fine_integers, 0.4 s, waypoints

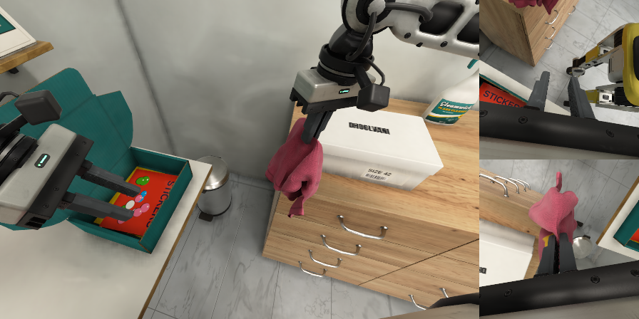R 380 -183 1078, -2 8 -100, -20 98 9, 4. L 284 134 1077, -6 -64 -77, -100 8 1, 29. Base. Head -8 50. Camera 117 -11 1348, 63 -9 -77, -14 -99 0
38047,-18327,107796,3215,-31094,-1334,376,28407,13408,107735,17348,-18763,6236,2857,0,0,0,-1388,8740

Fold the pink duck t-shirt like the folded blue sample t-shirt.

37972,-18325,107821,3151,-31135,-1434,134,28369,13400,107750,17365,-18744,6198,2857,-10052,0,0,-1355,8717
